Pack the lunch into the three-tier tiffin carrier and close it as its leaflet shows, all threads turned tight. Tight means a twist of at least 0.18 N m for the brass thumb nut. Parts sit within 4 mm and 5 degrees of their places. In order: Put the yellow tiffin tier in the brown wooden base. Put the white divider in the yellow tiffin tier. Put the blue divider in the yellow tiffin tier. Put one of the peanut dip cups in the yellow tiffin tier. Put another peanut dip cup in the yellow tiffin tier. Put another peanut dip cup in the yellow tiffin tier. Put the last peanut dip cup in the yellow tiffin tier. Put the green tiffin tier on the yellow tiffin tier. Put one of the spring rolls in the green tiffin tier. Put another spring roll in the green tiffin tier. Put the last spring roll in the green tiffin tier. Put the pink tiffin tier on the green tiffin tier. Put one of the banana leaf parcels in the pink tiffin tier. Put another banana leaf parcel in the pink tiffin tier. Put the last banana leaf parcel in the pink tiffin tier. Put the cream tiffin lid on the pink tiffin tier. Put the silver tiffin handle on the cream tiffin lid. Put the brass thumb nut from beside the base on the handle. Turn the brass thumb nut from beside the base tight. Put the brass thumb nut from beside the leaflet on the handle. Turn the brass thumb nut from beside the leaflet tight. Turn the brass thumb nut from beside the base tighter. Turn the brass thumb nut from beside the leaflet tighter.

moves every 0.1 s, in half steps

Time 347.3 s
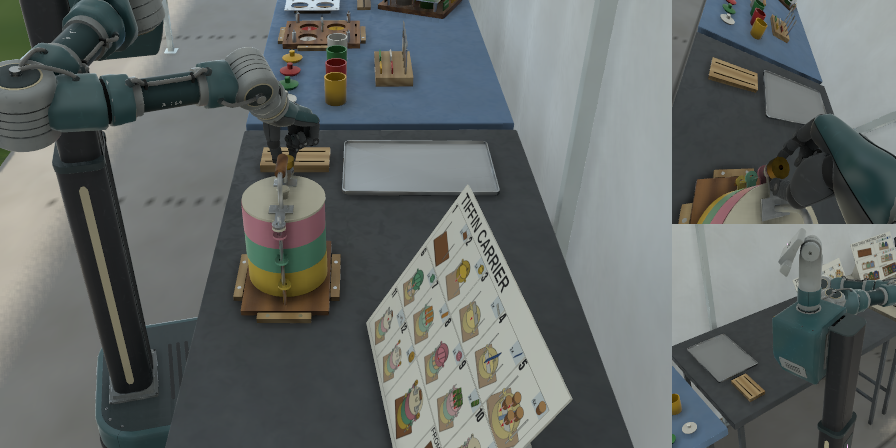C535 R477662539501600501552499585012t513528625i516564626m506544573r491540565l479540559e394608482

Rt503496500i498505500
Rt501495500i499506500
Rt498497500i503504500
Rt491500500i509501500
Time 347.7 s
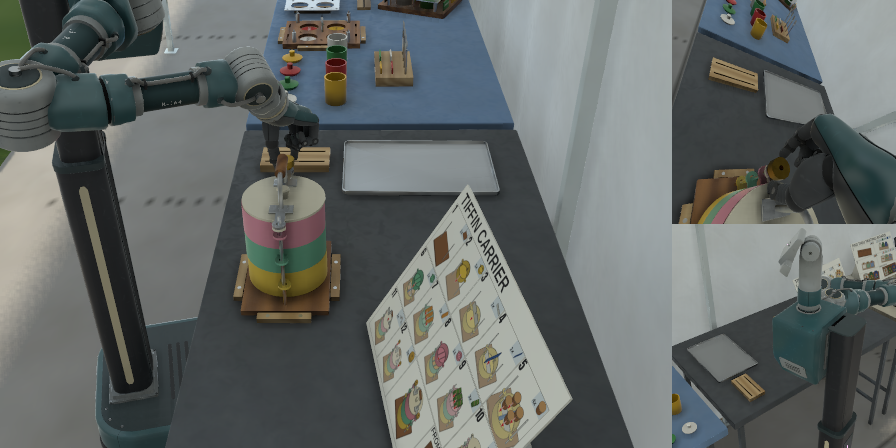C535 R477662539501600501552499585019t513523625i517570626m506544573r491540565l479540559e394608482

Rt485505500i514496500
Rt484508500i514493500
Rt491509499i508492499
Rt501511499i500490498
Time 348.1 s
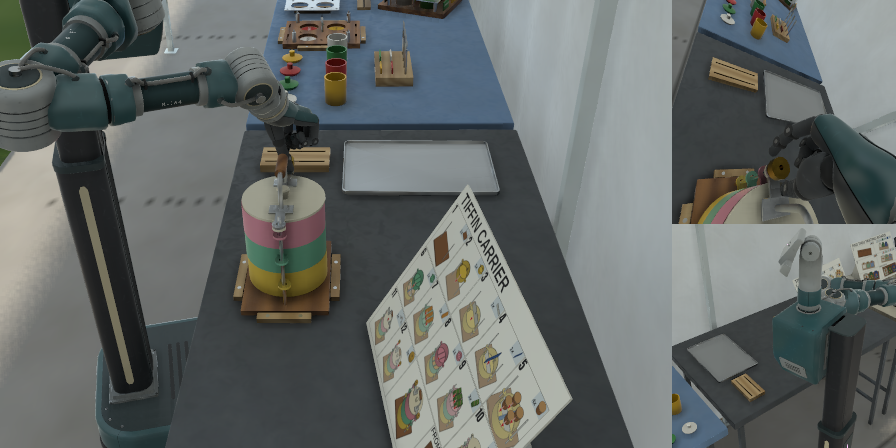C535 R477662539501600501552499585007t497531624i532563625m506544573r491540565l479540559e394608482

Rt508513499i494487497
Rt510512499i493487497
Rt511506500i495491498
Rt511506499i495492497
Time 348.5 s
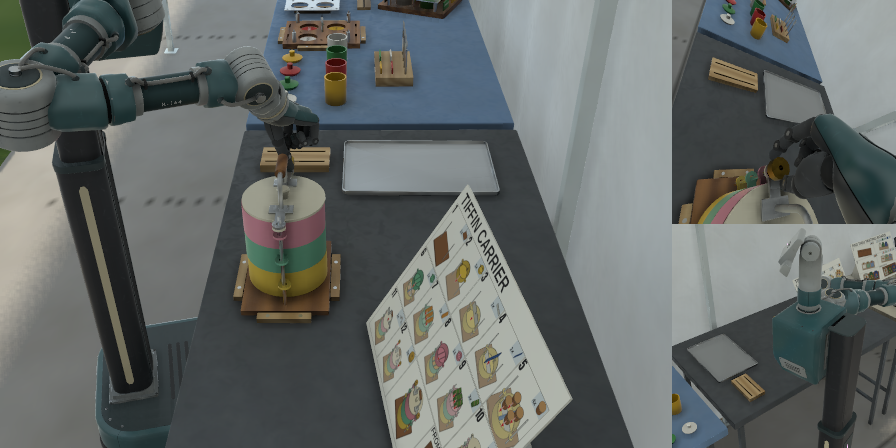C535 R477662539501600501552499585002t501534625i529559626m506544573r491540565l479540559e394608482

Rt511506499i494493497
Rt512507498i493493496
Rt513508497i493492496
Rt513509497i493491497
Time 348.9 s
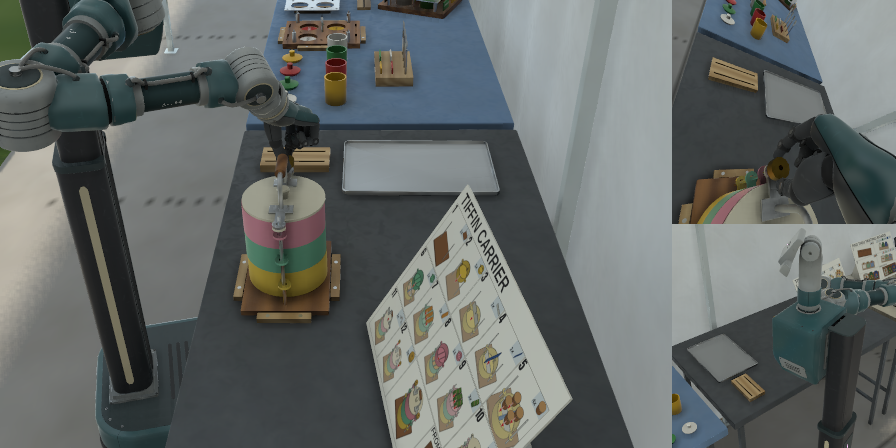C535 R477662539501600501552499586008t506531624i523563625m506544573r491540565l479540559e394608482

Rt513510497i494490497
Ri495489497
R497500503t509512497i497489497
Rt504497500i498503500
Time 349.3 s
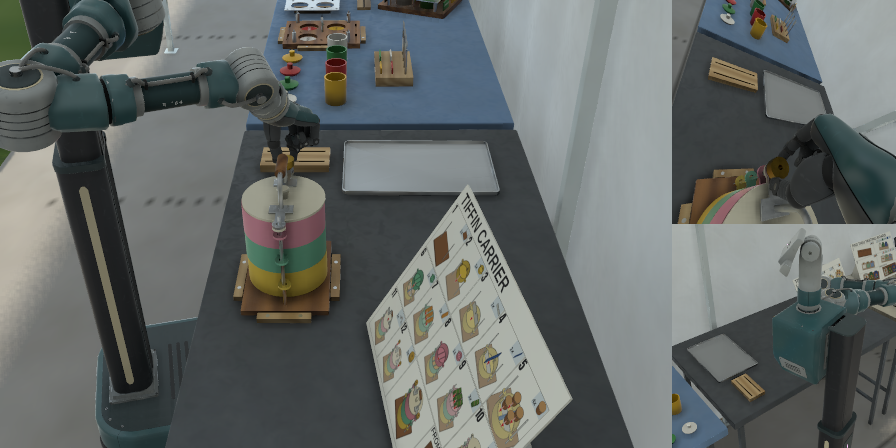C535 R477662539501600501552499585011t514528625i515565626m506544573r491540565l479540559e394608482

Rt502494500i499506500
Rt499495500i501506500
Rt494497500i507503500
Rt487502500i513498500
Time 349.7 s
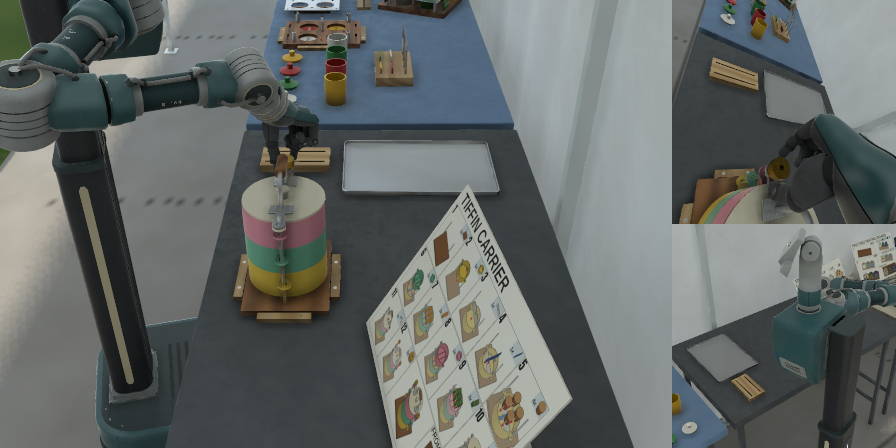C535 R477662539500600501552499585019t511523625i519571626m506544573r491540565l479540559e394608482

Rt484507500i515493500
Rt488509500i511491500
Rt497510499i503491499
Rt506512499i496489498
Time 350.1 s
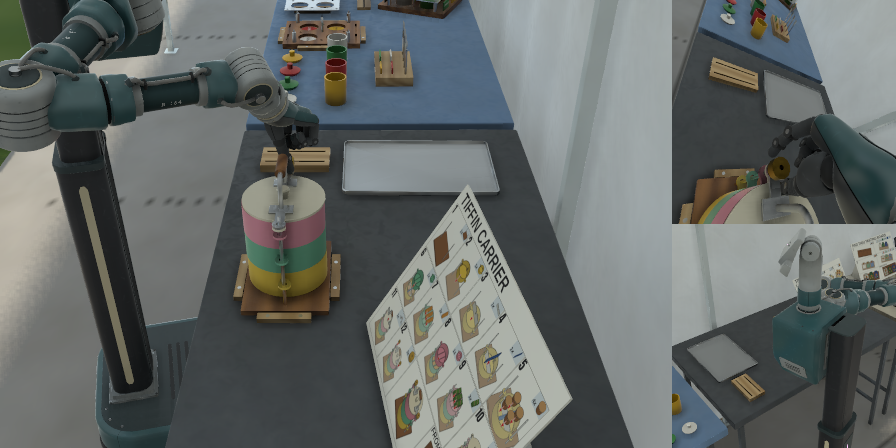C535 R477662539500600501552499585005t498533625i531561625m506544573r491540565l479540559e394608482

Rt510513498i492487496
Rt510507500i494491498
Rt510506500
Rt511506499i495492497
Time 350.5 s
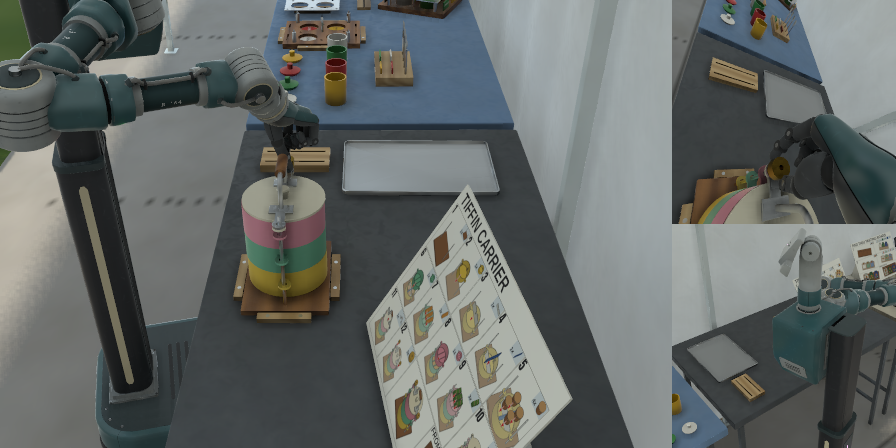C535 R477662539501600501552499585003t502534625i528560626m506544573r491540565l479540559e394608482

Rt511507498i494492496
Rt512507497i493492496
Rt512508497i493492496
Rt511509497i493491497
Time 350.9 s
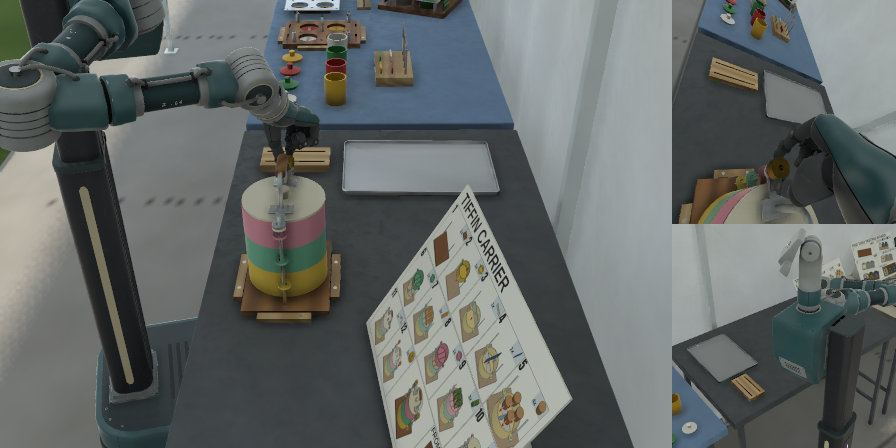C535 R477662539501600501552499586009t509530624i522563625m506544573r491540565l479540559e394608482

Rt510511497i494490497
Rt509512497
Rt503498500i497503500
Rt501495500i499505500
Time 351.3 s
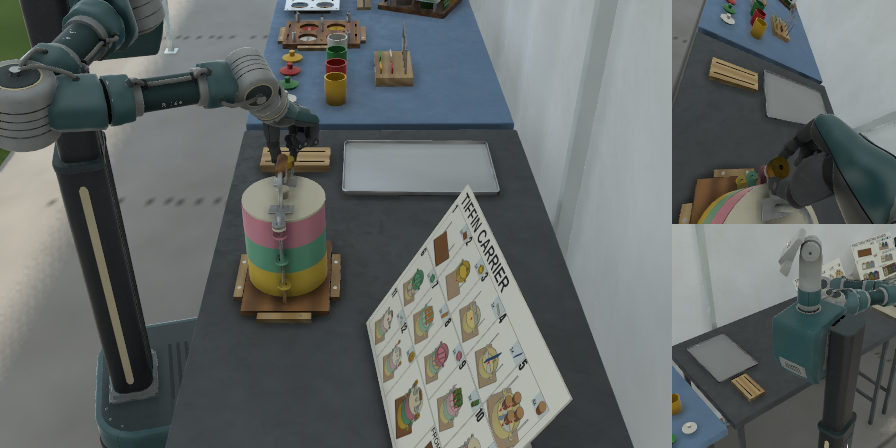C535 R477662539501600501552499586012t514527625i515566626m506544573r491540565l479540559e394608482

Rt500494499i500506500
Rt496496500i504504500
Rt489500500i510500500
Rt485505500i515495500
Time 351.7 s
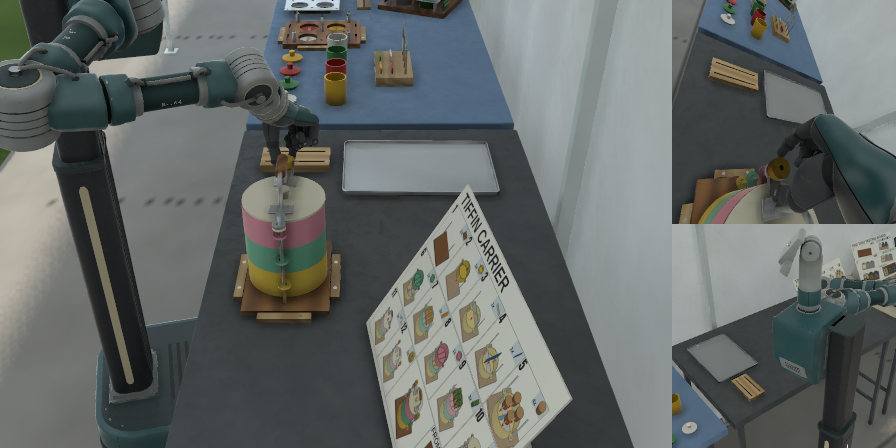C535 R477662539501600501552499585019t508523625i522570626m506544573r491540565l479540559e394608482

Rt486508500i514492500
Rt493509500i507492500
Rt502511499i498490498
Rt509514499i493487497
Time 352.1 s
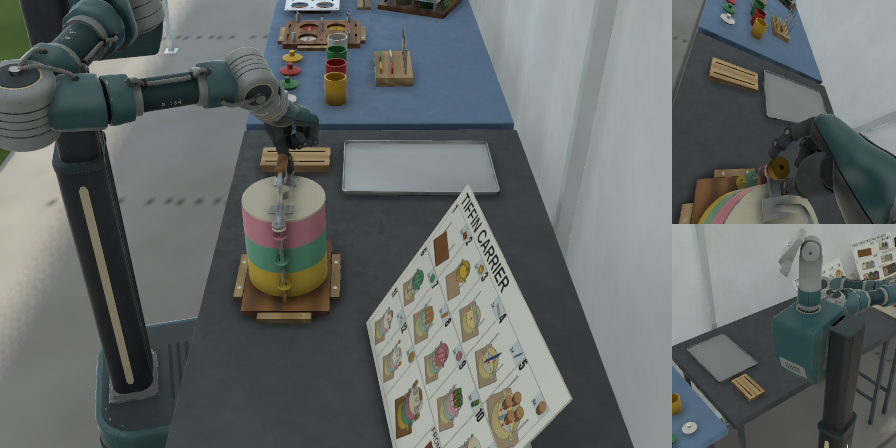C535 R477662539501600501552499585002t500535624i530559625m506544573r491540565l479540559e394608482

Rt512509499i493490497
hold
Rt510505499i495493497
Rt510506499i494493497
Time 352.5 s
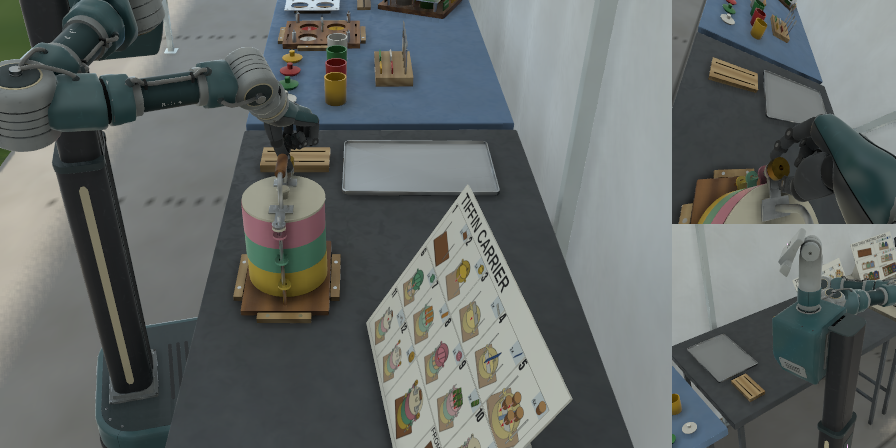C535 R477662539501600501552499585003t503534624i527560625m506544573r491540565l479540559e394608482

Rt511507498i494493497
Rt512508497i493492496
Rt512509497i494492497
Rt512510497i494491497
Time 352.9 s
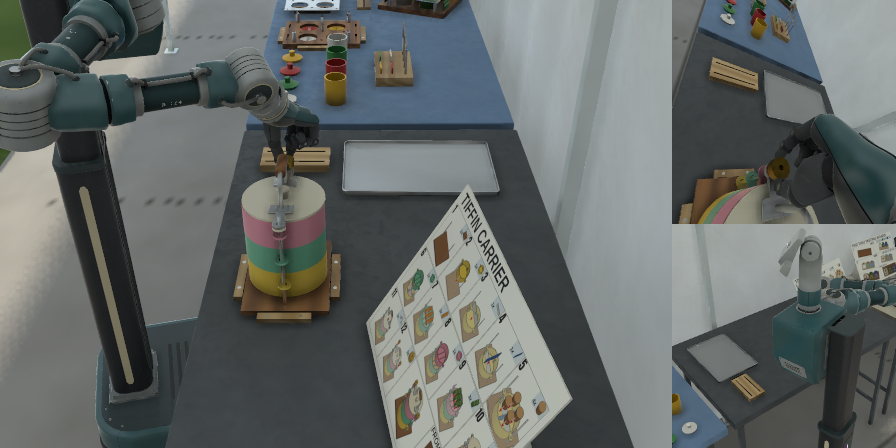C535 R477662539500600501552499586010t509529624i520564626m506544573r491540565l479540559e394608482

Rt510511497
Rt505499500i496502500
Rt503497500i498504500
Rt502495500i499506500
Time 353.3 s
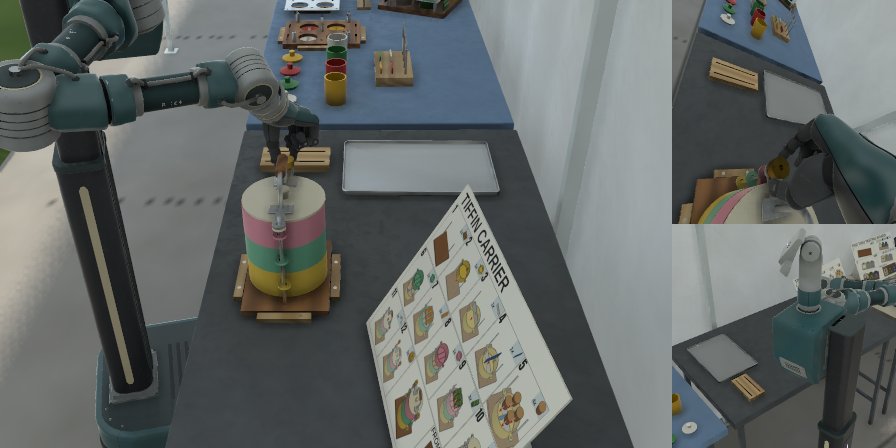C535 R477662539501600501552499585014t515526625i516567626m506544573r491540565l479540559e394608482

Rt498496500i501505500
Rt492498500i507502500
Rt486503500i513497500
Rt484507500i515493500
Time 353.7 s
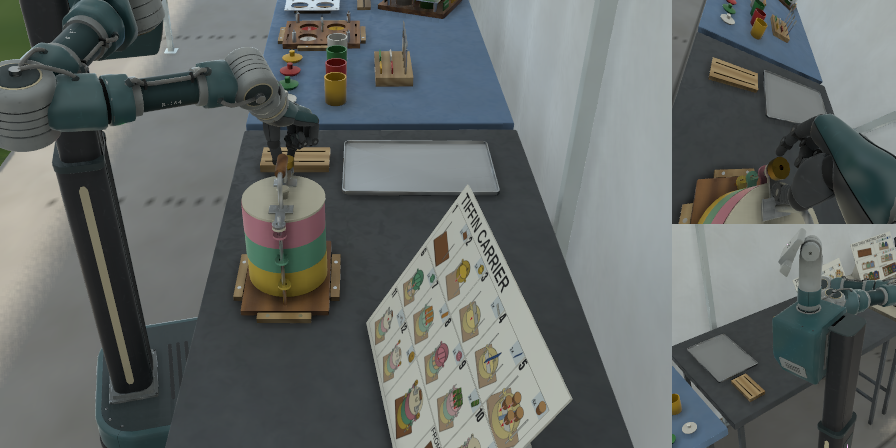C535 R477662539501600501552499585017t505524625i525569626m506544573r491540565l479540559e394608482

Rt489509500i510492500
Rt499511499i502490499
Rt508513499i495488498
Rt511513498i493487496
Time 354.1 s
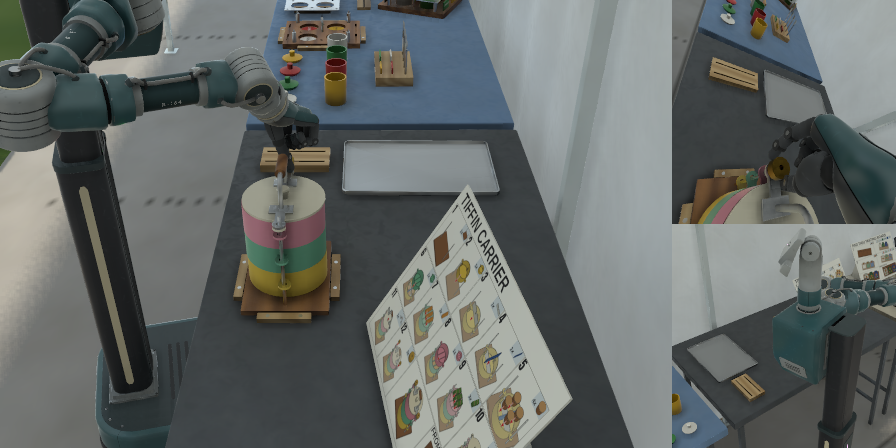C535 R477662539501600501552499585001t500535625i530559625m506544573r491540565l479540559e394608482

Rt510506499i494492497
Rt510506499
Rt511506499i494493497
Rt512506499i494493497
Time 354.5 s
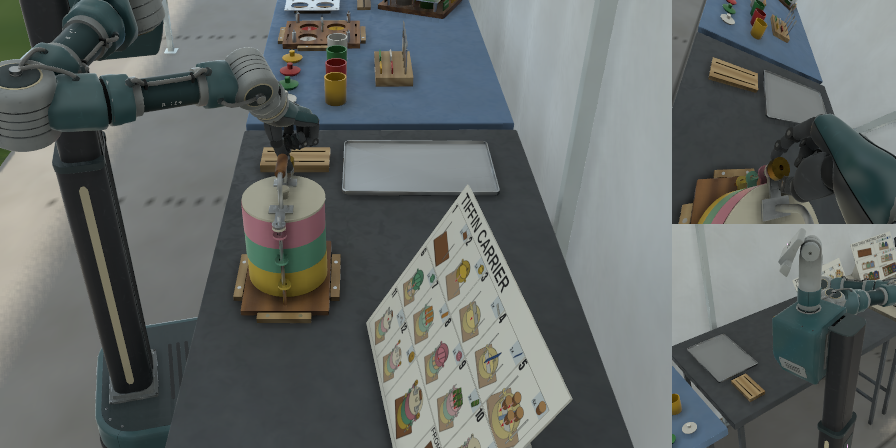C535 R477662539500600501552499585004t503533624i527560625m506544573r491540565l479540559e394608482

Rt512507498i493493497
Rt512508497i493492496
Rt512510496i494491496
Rt511511496i495490496
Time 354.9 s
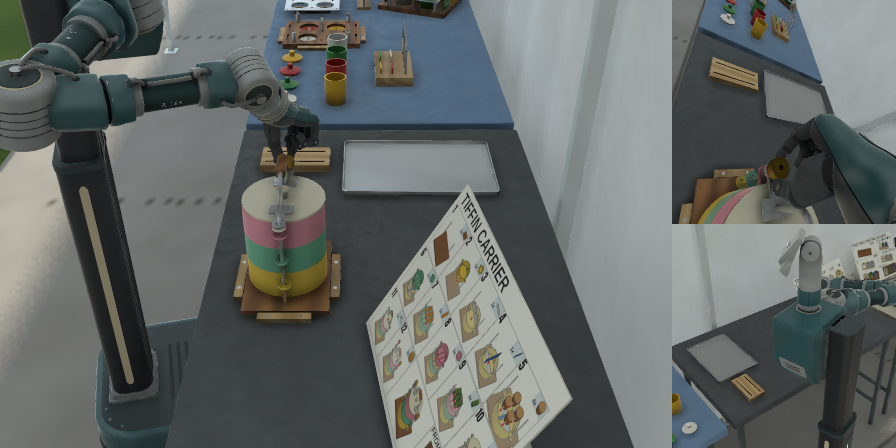C535 R477662539501600501552499586011t510528624i519564625m506544573r491540565l479540559e394608482

Rt510512496i497489497
Rt504498500i497503500
Rt502495500i499506500
Rt500495500i500506500
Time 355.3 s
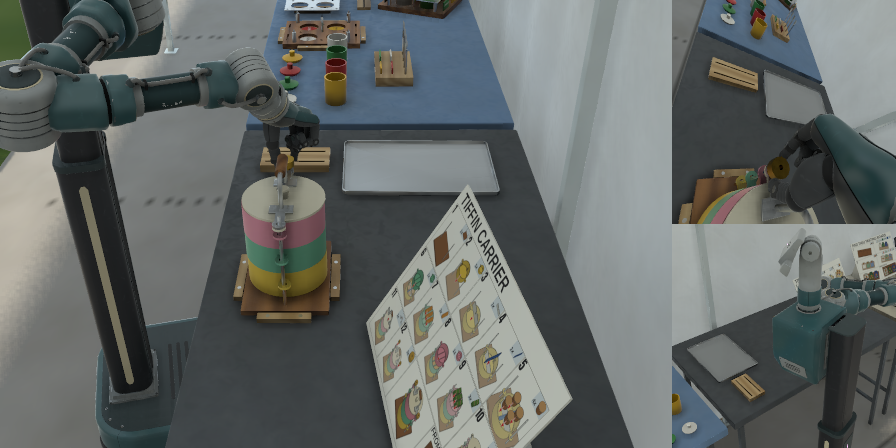C535 R477662539501600501552499586016t515525624i515568625m506544573r491540565l479540559e394608482

Rt495497500i505503500
Rt488502500i511499500
Rt484506500i515494500
Rt486508500i513492500
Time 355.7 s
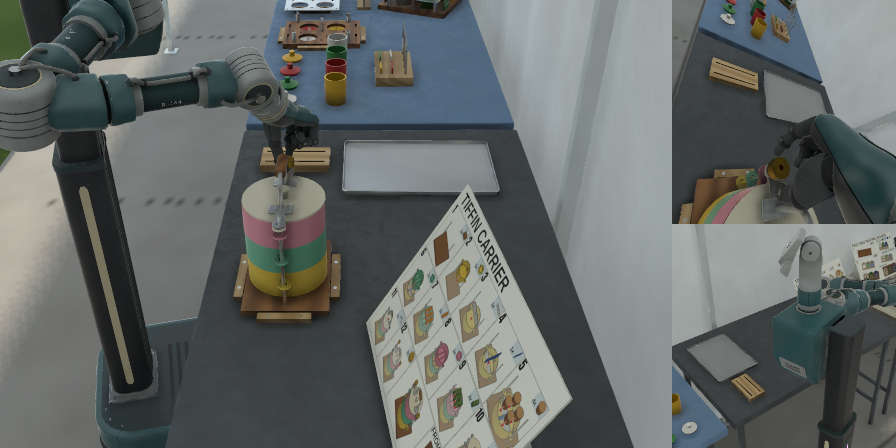C535 R477662539501600501552499585014t501526624i528567625m506544573r491540565l479540559e394608482

Rt495509500i506491500
Rt504512500i497489499
Rt510514499i492487497
Rt511508499
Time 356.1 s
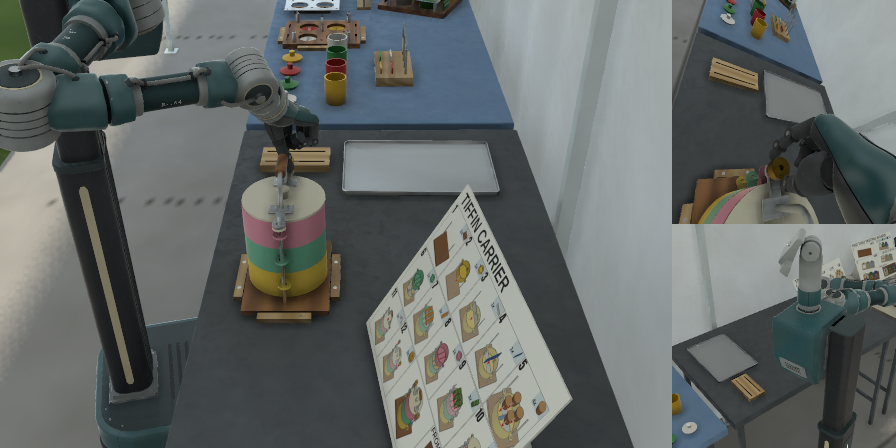C535 R477662539500600501552499585002t500535625i529559626m506544573r491540565l479540559e394608482

Rt511506499i495492497
Ri495492497
Rt511507498i494492496
Rt511508498i493492497
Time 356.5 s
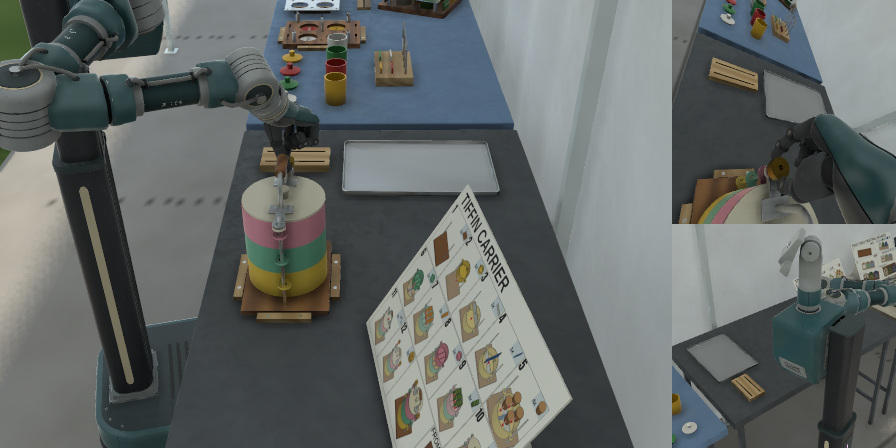C535 R477662539500600501552499586006t505532625i526562626m506544573r491540565l479540559e394608482

Rt512508497i493491496
Rt511509497i493491497
Rt510511496i494490496
Rt509512496
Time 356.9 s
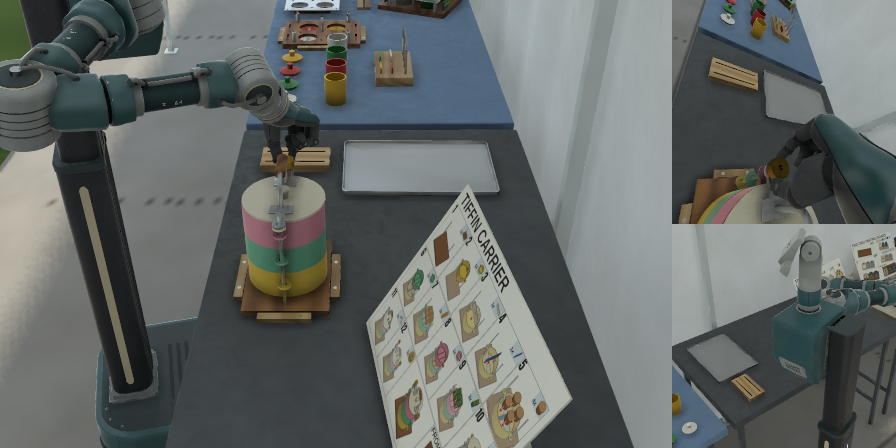C535 R477662539501600501552499586011t513529624i517564626m506544573r491540565l479540559e394608482

Rt503499500i497502500
Rt502496500i499505500
Rt500494500i499506500
Rt497496500i502504500
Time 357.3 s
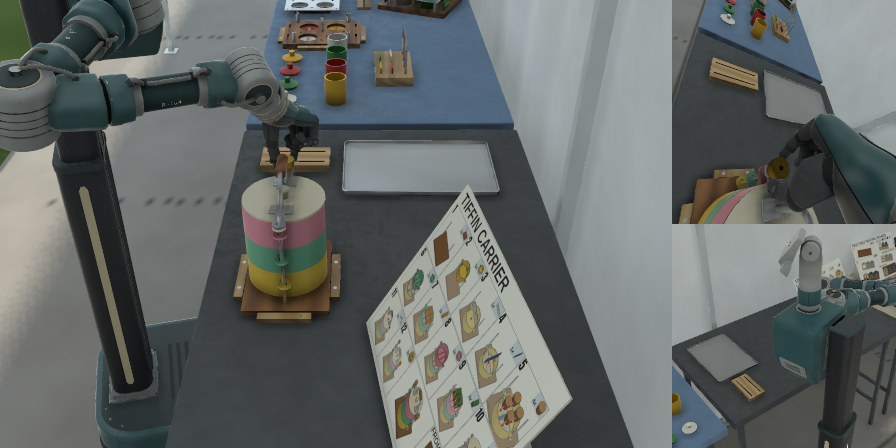C535 R477662539501600501552499585018t515524624i515569625m506544573r491540565l479540559e394608482

Rt491499500i509501500
Rt485504500i514496500
Rt485508500i515493500
Rt491509500i508492500
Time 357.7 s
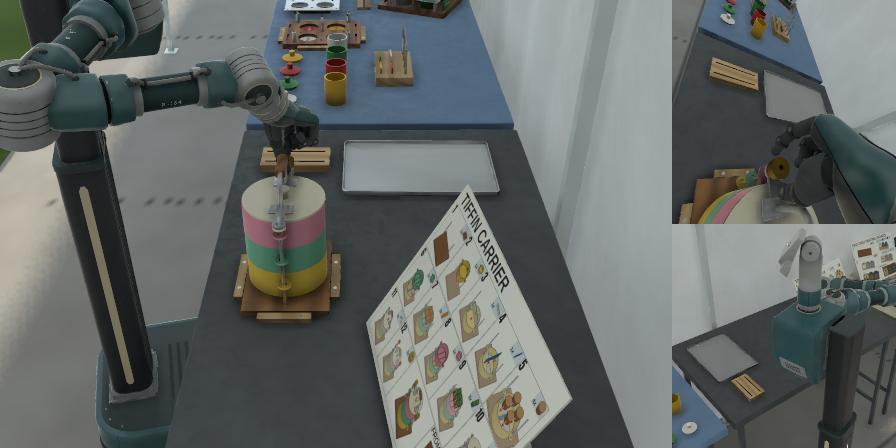C535 R477662539501600501552499585012t499528625i531566626m506544573r491540565l479540559e394608482

Rt500511500i500490499
Rt508513499i494487497
Rt510513498i493487496
Rt510506499i495492497
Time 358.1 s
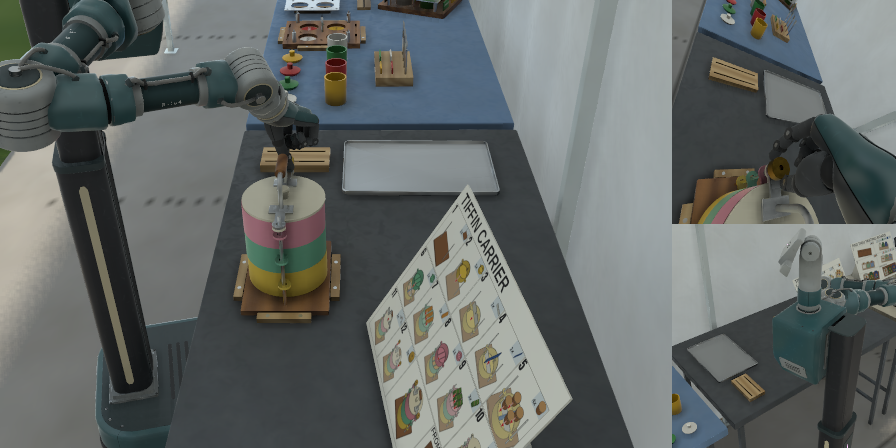C535 R477662539500600501552499585000t501536624i529558625m506544573r491540565l479540559e394608482

Rt510505499i495493497
R500500503t511505499i494493497
Rt511506498i493493497
Rt512507498i493493497
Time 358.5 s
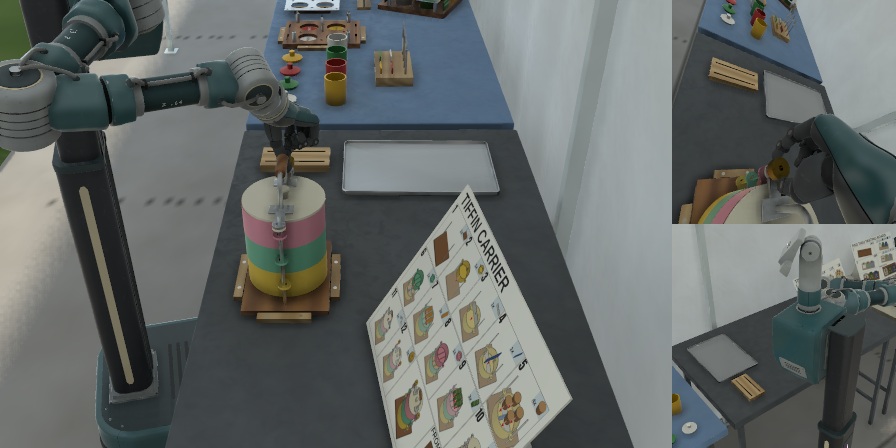C535 R477662539501600501552499586006t505532624i524561625m506544573r491540565l479540559e394608482

Rt512509497i493492497
Rt512510497
Ri496490497
Rt509512496
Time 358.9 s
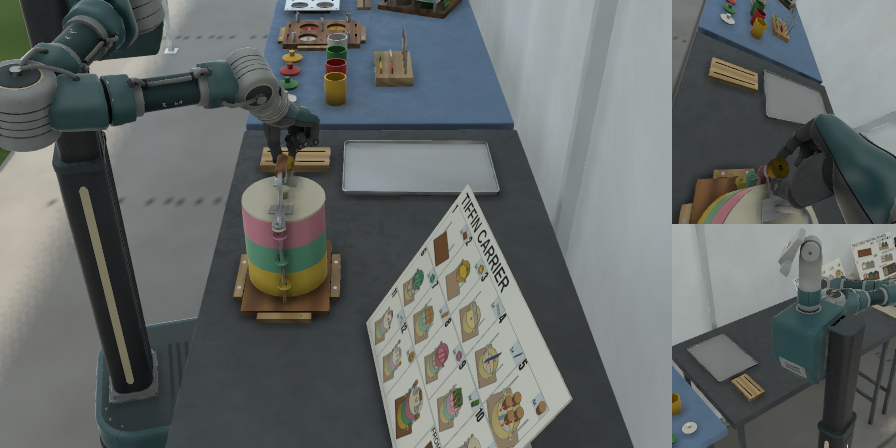C535 R477662539501600501552499586011t513528625i517564625m506544573r491540565l479540559e394608482

Rt503497499i497504500
Rt502495499i499507500
Rt499495500i500507500
Rt493498500i506504500
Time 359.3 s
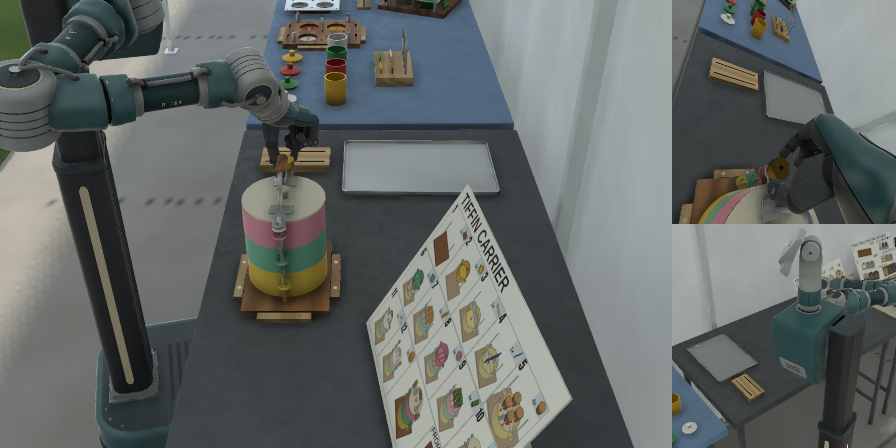C535 R477662539501600501552499585019t514524624i516570625m506544573r491540565l479540559e394608482

Rt487502500i512498500
Rt484507500i515493500
Rt488509500i511491500
Rt497510500i504491499
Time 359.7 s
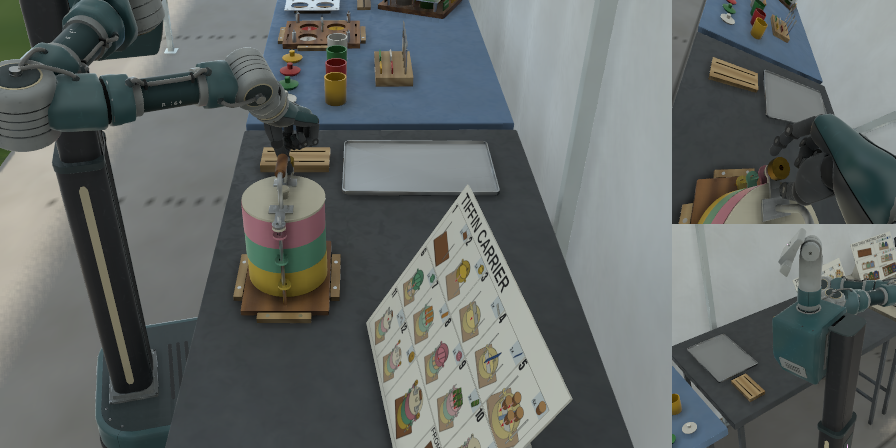C535 R477662539501600501552499585009t497530624i532563626m506544573r491540565l479540559e394608482

Rt506512500i496489498
Rt511513499i493487497
Rt511507500i494491498
hold
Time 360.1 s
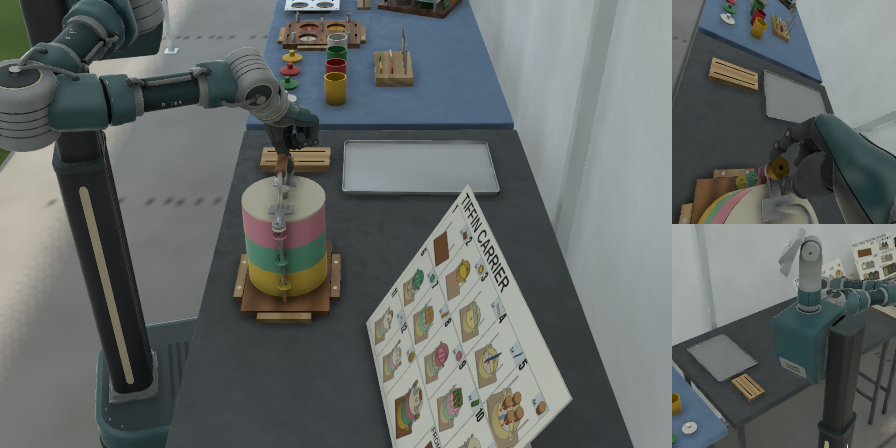C535 R477662539501600501552499585001t501535625i529559626m506544573r491540565l479540559e394608482

Rt510506499i494493497
Rt511506498i494493496
Rt512507497i493493496
Rt513508497i493492496
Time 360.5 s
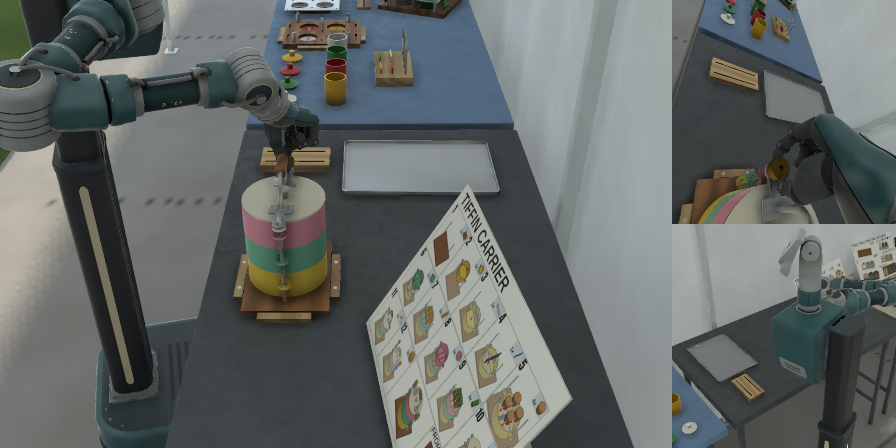C535 R477662539500600501552499586007t505531624i524562625m506544573r491540565l479540559e394608482

Rt512509497i493492497
Rt512511497i495490497
Ri497490497
Rt504499499i497503500
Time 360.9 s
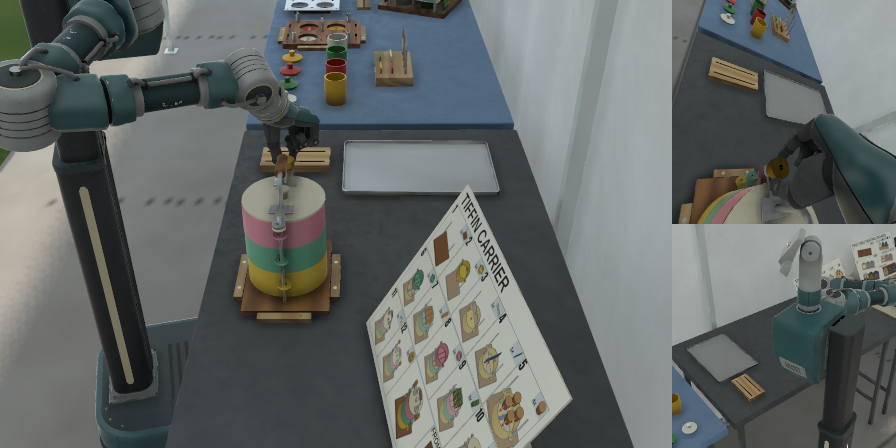C535 R477662539501600501552499585012t513528625i516564625m506544573r491540565l479540559e394608482

Rt502496499i498505500
Rt501495499i499506500
Rt497497500i504504500
Rt490500500i510500500
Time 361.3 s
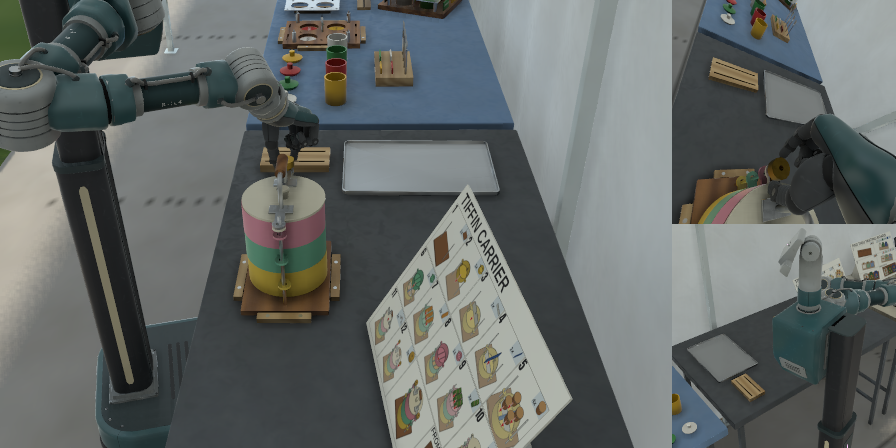C535 R477662539501600501552499585019t513523624i517570625m506544573r491540565l479540559e394608482

Rt485505500i515495500
Rt485508500i514492500
Rt493509501i507492500
Rt502511500i498490499
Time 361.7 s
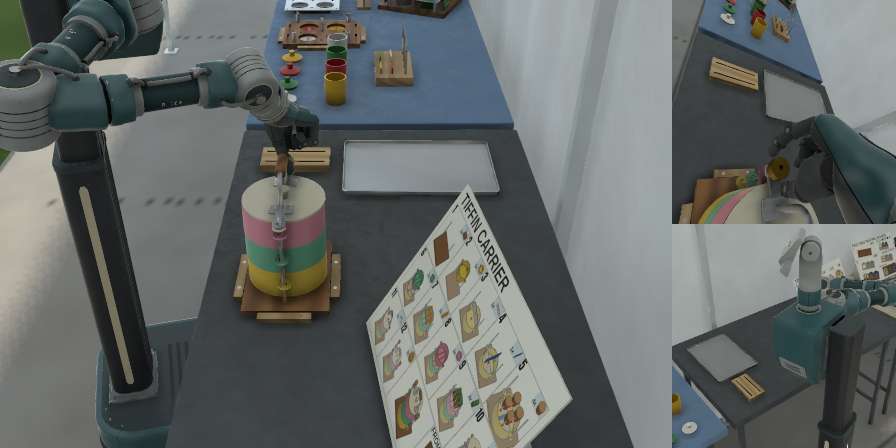C535 R477662539501600501552499585008t497530625i532562626m506544573r491540565l479540559e394608482

Rt509514499i493487497
Rt512509499i493490497
hold
Rt511506499i495492497
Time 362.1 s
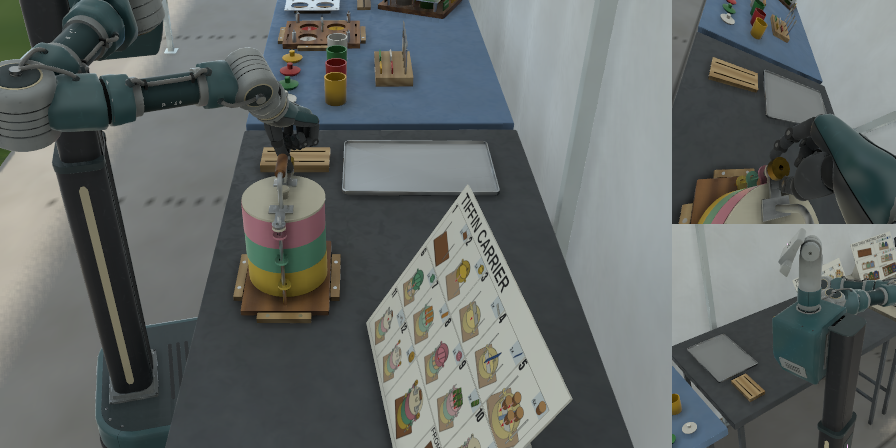C535 R477662539500600501552499585003t502534624i528560626m506544573r491540565l479540559e394608482

Ri495492497
Rt512507498i494492497
Rt513508497i493492496
Rt513509497i492492496
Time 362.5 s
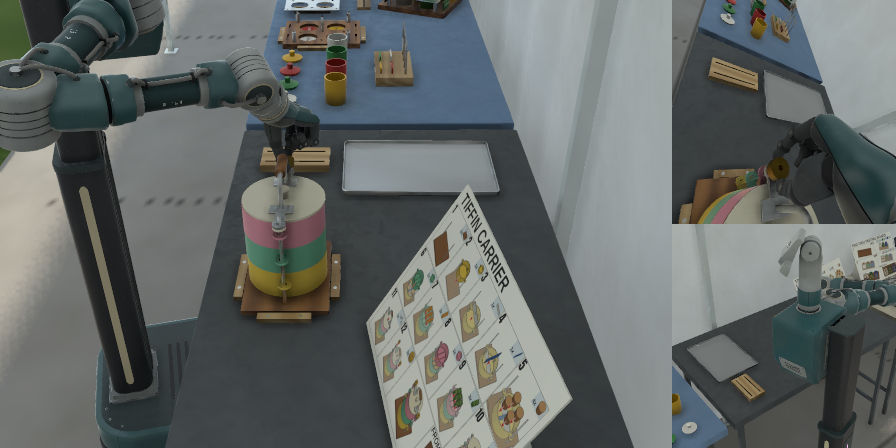C535 R477662539501600501552499586009t506530624i523563626m506544573r491540565l479540559e394608482

Rt512511496
Rt511512497i495490497
Rt505499500i496502500
R497498503t503497500i497504500
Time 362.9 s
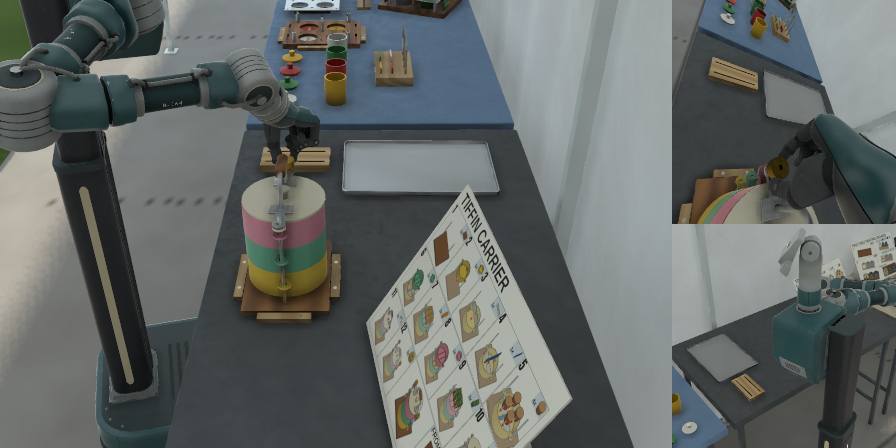C535 R477663539501600501552499586013t513527625i515566625m506544573r491540565l479540559e394608482

Rt501495500i499506500
Rt499496500i502504500
Rt493499500i508502500
Rt487503500i514497500
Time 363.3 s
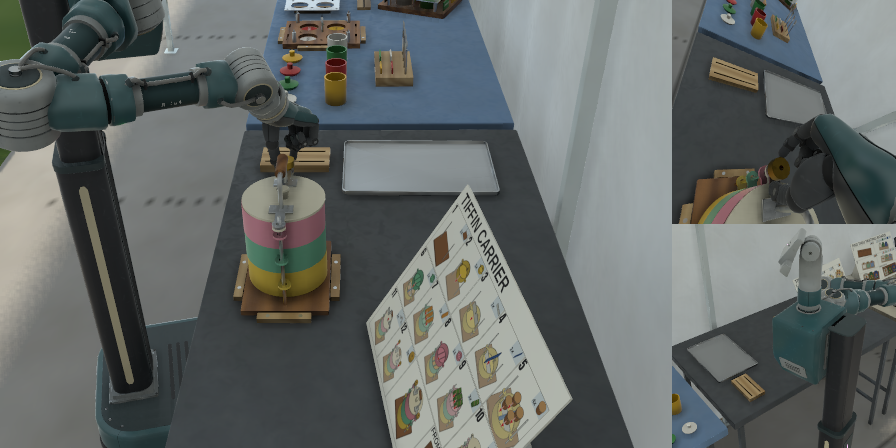C535 R477662539501600501552499585019t510523625i520570625m506544573r491540565l479540559e394608482

Rt484507500i515493500
Rt489509500i510492500
Rt499510499i502490499
Rt507513499i495488498
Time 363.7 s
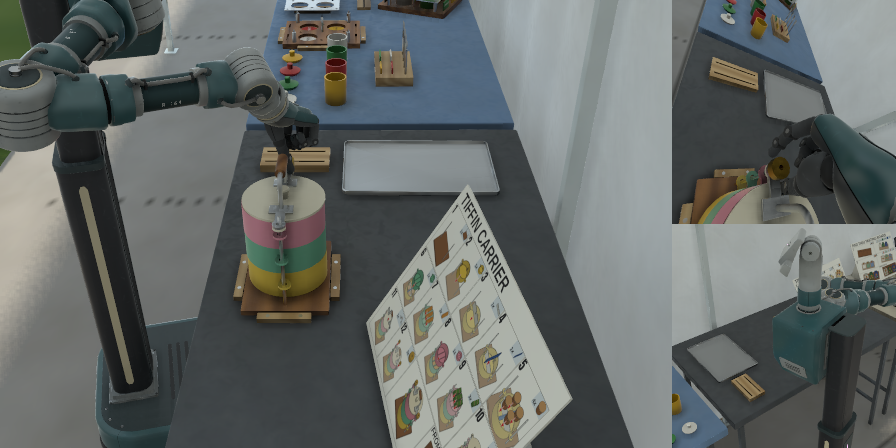C535 R477662539501600501552499585004t499534625i531560625m506544573r491540565l479540559e394608482

Rt511513499i493487497
Rt510506500i494491498
Rt510506499i494492497
Rt511506499i494492497
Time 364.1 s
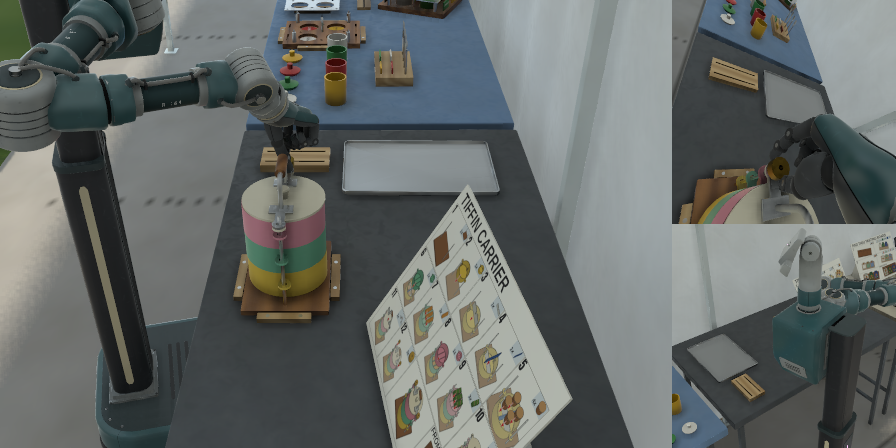C535 R477662539501600501552499585004t503533625i528560626m506544573r491540565l479540559e394608482

Rt511507498i493492496
Rt511508497i493492496
Rt512509497i493492496
Rt511510496i494491496
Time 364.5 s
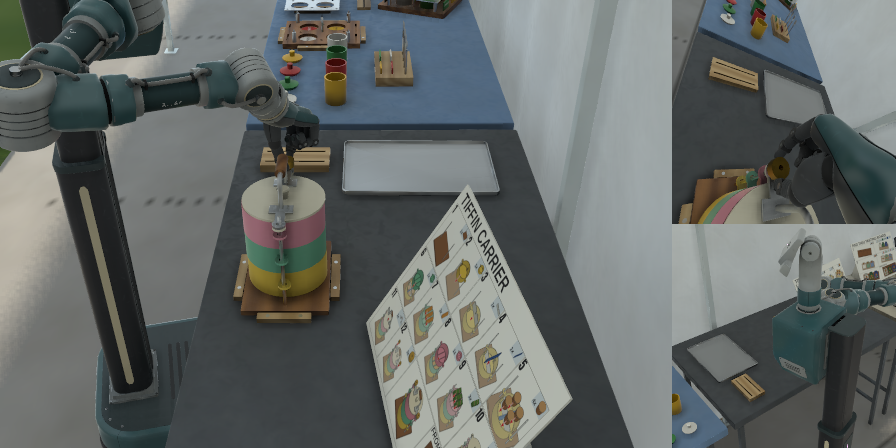C535 R477662539501600501552499586009t509530625i521564626m506544573r491540565l479540559e394608482

Rt510511497i495490497
Rt509512496
Rt502497500i497503500
Rt501494500i499506500
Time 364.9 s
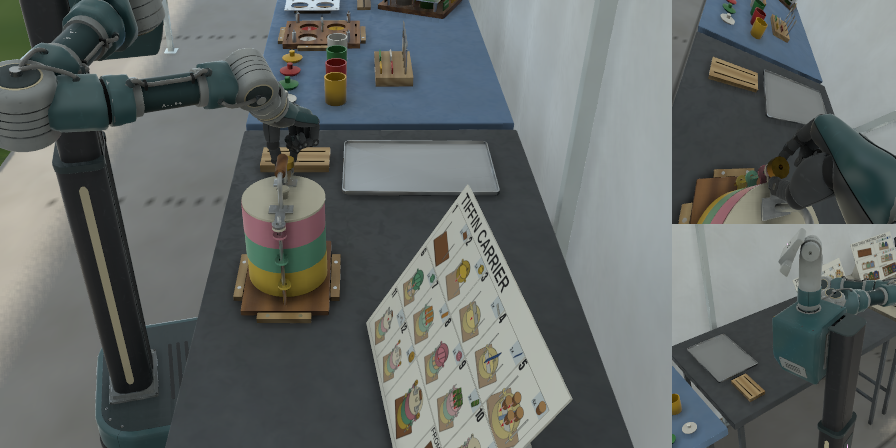C535 R477663539501600501552499585013t515527624i515566625m506544573r491540565l479540559e394608482

Rt499494500i500506500
Rt495497500i505504500
Rt488501500i511499500
Rt484506500i515494500
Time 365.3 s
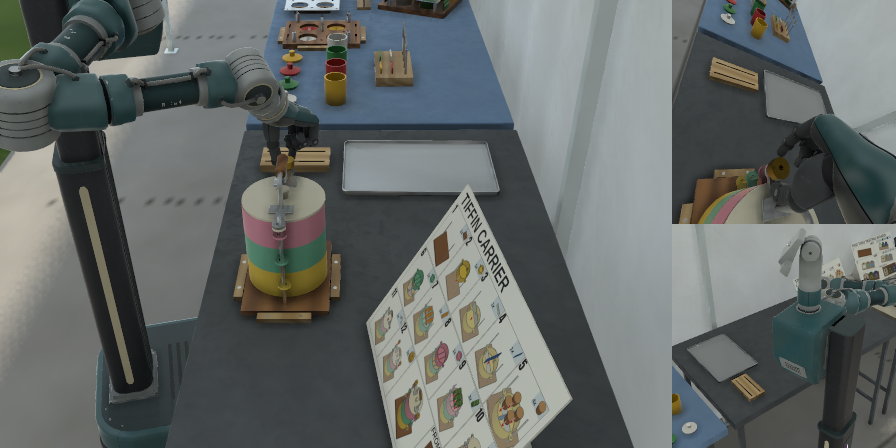C535 R477662539501600501552499585018t507524625i523570626m506544573r491540565l479540559e394608482

Rt486508500i513492500
Rt495510500i505491500
Rt504512499i497489498
Rt510514499i493487497
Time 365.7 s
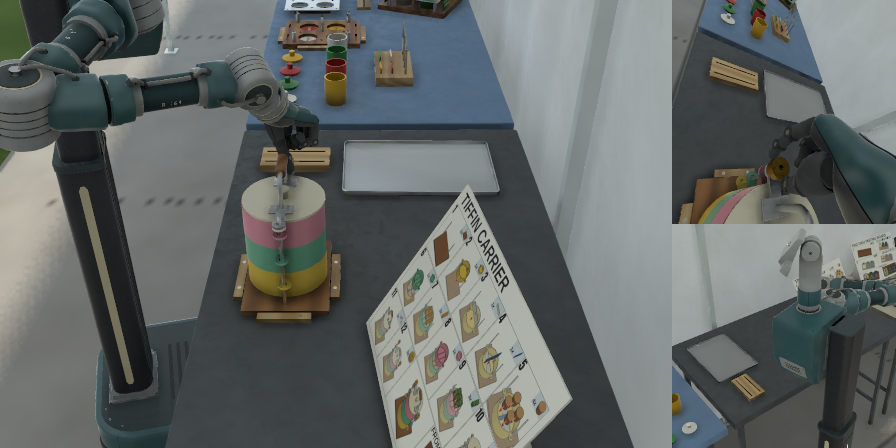C535 R477662539501600501552499585001t500535624i530559625m506544573r491540565l479540559e394608482

Rt511508499i494491497
hold
Rt510505499i494493497
Rt511506499i494493497
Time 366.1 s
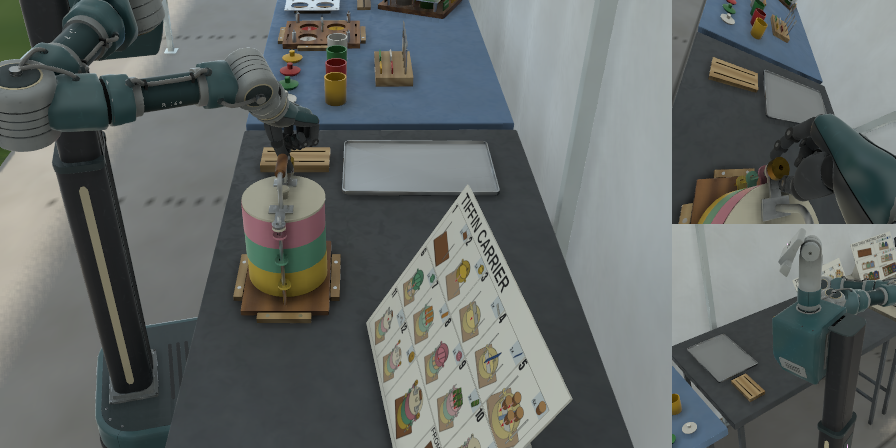C535 R477662539500600501552499585003t503534624i527560625m506544573r491540565l479540559e394608482

Rt511506498i493493497
Rt512508497i493492496
Rt512509497i494491497
Rt512510497i495490497
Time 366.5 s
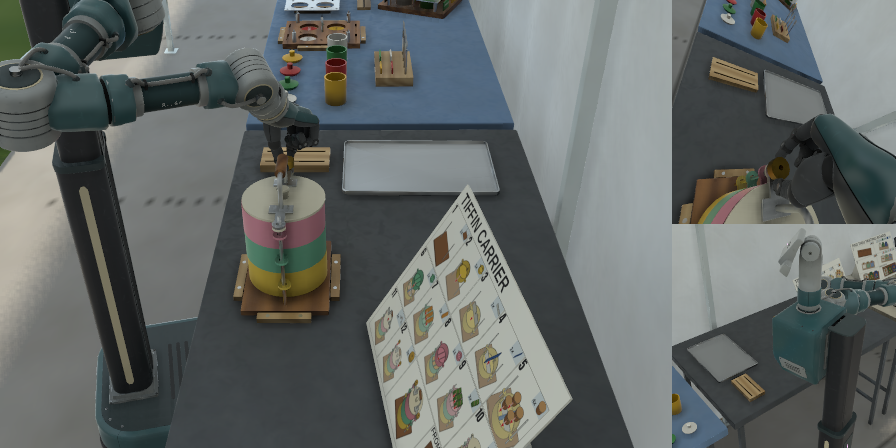C535 R477662539501600501552499586010t510529625i519564626m506544573r491540565l479540559e394608482

Ri497490497
Rt504498500i496502500
Rt502496500i498505500
Rt501495499i499506500
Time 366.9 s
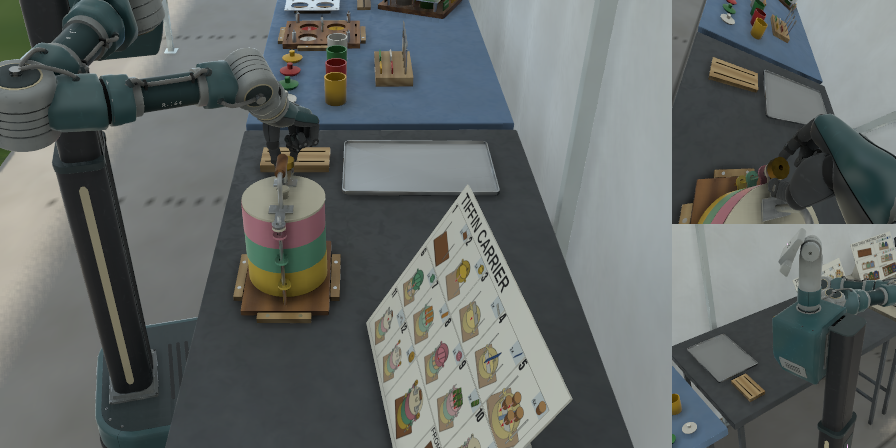C535 R477662539501600501552499585015t514526625i515567626m506544573r491540565l479540559e394608482

Rt498496500i503505500
Rt491499500i509501500
Rt485504500i514496500
Rt484508500i514492500
